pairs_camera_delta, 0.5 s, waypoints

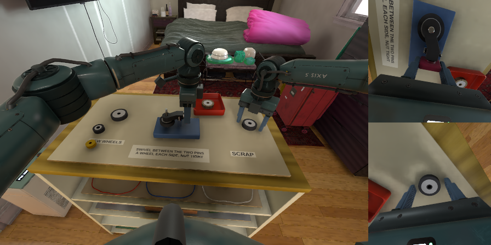R 247 2 576, 0 74 67, 81 39 -44, 72. L 12 -27 539, -1 74 67, 5 -67 74, 48. Base. Head -4 42. Camera 412, 0 -74 -67

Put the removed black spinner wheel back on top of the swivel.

R: rotation rx=+0.0 ry=+0.0 rz=+0.1 grip=-25 | L: position x=+0 y=+0 z=+0 rotation rx=+0.0 ry=+0.0 rz=+0.1 grip=+16
